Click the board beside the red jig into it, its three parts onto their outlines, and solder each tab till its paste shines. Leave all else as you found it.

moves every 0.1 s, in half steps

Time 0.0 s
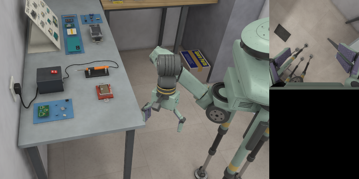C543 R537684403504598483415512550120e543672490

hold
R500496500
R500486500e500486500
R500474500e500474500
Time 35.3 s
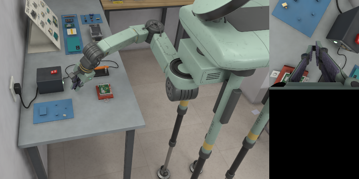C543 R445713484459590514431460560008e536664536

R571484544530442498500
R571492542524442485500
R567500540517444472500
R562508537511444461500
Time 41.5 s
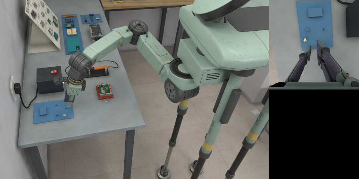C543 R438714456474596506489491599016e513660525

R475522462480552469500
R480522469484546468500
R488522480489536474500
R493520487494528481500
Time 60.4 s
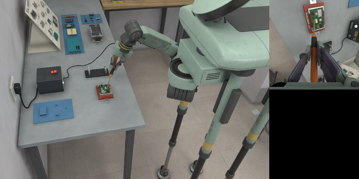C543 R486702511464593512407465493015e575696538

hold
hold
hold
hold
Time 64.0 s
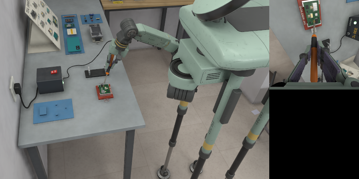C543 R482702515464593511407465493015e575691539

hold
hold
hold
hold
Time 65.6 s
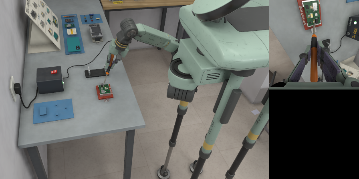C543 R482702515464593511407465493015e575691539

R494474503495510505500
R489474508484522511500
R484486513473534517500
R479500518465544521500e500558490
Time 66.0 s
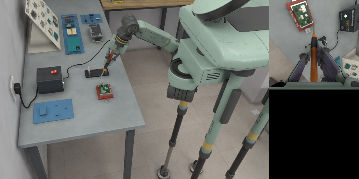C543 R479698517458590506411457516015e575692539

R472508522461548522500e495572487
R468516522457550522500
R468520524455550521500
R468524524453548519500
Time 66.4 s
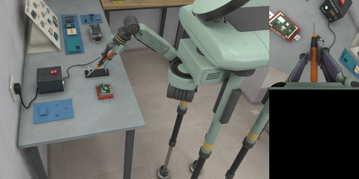C543 R472702522445583496431457558015e575706535

R466528527452546517500
R464532527450544516500e481586465
R466534527448544514500e472592459
R470538522449540512500e478582457
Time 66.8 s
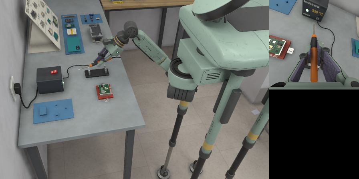C543 R465708527434573486458479588015e572723528

R473536521455534510500
R479536518465526507500
R484532513476516504500
R491528506488508502500
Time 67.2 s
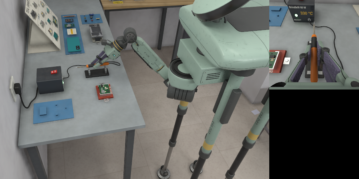C543 R461716530428566481474499596015e570734522

R494522503
R498518502
R500518502
R500516500
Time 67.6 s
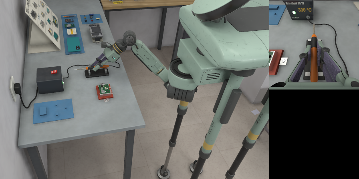C543 R461720531427566481474500597015e571737519

R500514500
hold
hold
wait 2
R500500500500500500521
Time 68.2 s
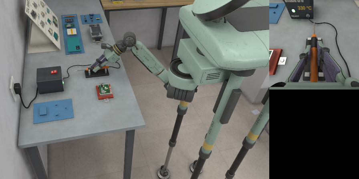C543 R461721531428566481474500597015e571738518

hold
hold
hold
hold
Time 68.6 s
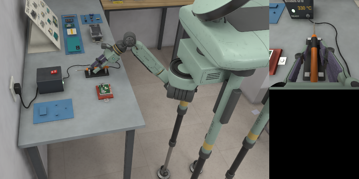C543 R461721531428566481474500597036e571738518

hold
hold
hold
R506486499504502497500
R507472497511504492500
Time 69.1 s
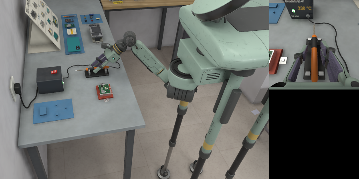C543 R461719531428567483475498597036e571737519

R499462492522508486500
R481458485532512478500
R458452473541514472500
R438446463545516469464
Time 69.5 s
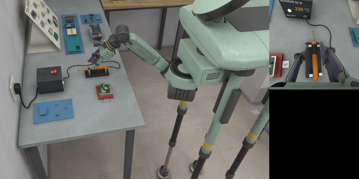C543 R456710527440580506481478596036e565722530

R422442454539514470500e381348557
R413442449530512476500e383328538
R409450450515508483500e392348512
R407456448502502487500e400378490
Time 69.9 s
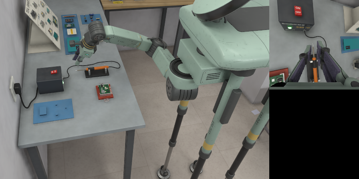C543 R438699517455586525484464592011e540689538

R402464443486498492500e406418477
R402470443475494499500
R413488449464492505500
R427500459457490508500
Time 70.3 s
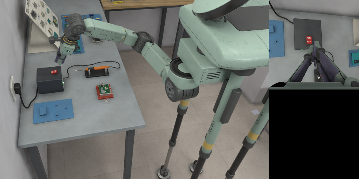C543 R419694505456590507480482596000e522678532

R450512473461490509500
R470516483471492509500
R486518492481496508500
R493518497491498504500
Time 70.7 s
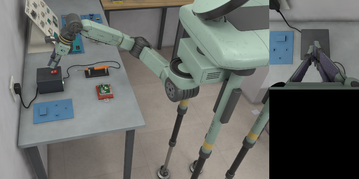C543 R413697502452587489476499597000e519686530

R498520500
R500522500
R500522500
R500520500
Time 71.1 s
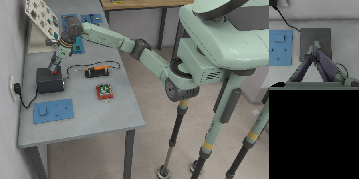C543 R413701502452587488476499597000e520689531

R500518500
R500520500
R500520500
R500524500
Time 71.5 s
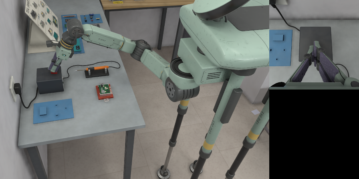C543 R413702502451586488476499597000e521690531

hold
hold
hold
R502506502
R509484502499500496540
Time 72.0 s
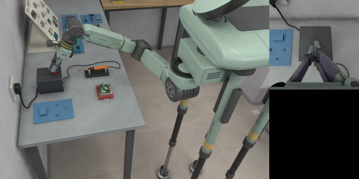C543 R413702502451587488475499597000e521690531

R522452506500500498540
R536422509500500500540
R545414510500500500540
R543418510500500500540
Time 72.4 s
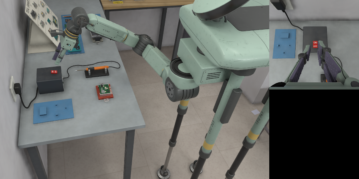C543 R421687504452587489476499597025e523683533

R534432508500498500540
R526448507500498498540
R517464505498500498540
R511478504500500500533
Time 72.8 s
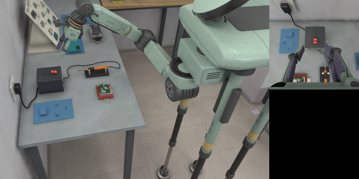C543 R426677505452587488475500597061e526677534

R504490501500500500500
hold
hold
hold
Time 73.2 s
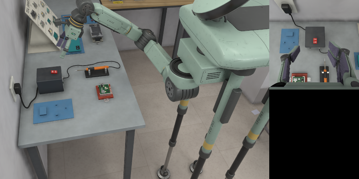C543 R426676505452587488475500597080e526676534

hold
hold
hold
hold
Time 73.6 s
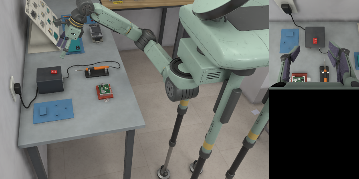C543 R426677505452587488475500597080e526676534

hold
hold
hold
hold
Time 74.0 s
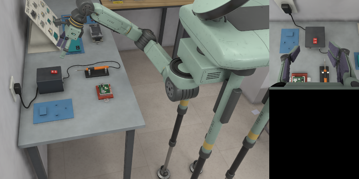C543 R426677505452587488475500597080e526676534

done
